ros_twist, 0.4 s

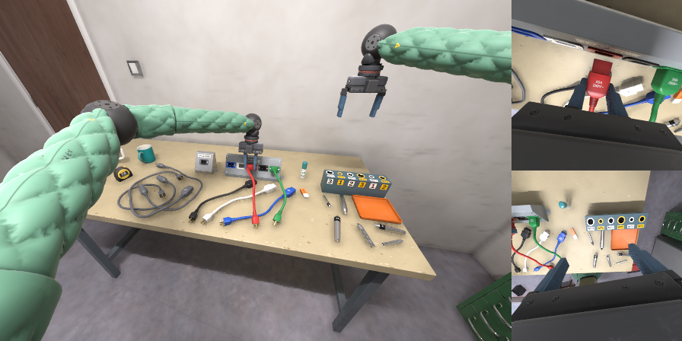R 800 -364 372, 0 0 -100, 0 -100 0, 110. L 873 36 94, -25 5 -97, -18 -98 0, 34. Camera 154 -2 541, 84 1 -55, 1 -100 0

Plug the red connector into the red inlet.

right_twist: {linear: {x: 0.000, y: 0.000, z: 0.000}, angular: {x: 0.00, y: 0.00, z: 0.00}}
right_gripper: {position: 0.110}
left_twist: {linear: {x: 0.021, y: -0.001, z: -0.011}, angular: {x: -0.01, y: 0.03, z: 0.00}}
left_gripper: {position: 0.024}
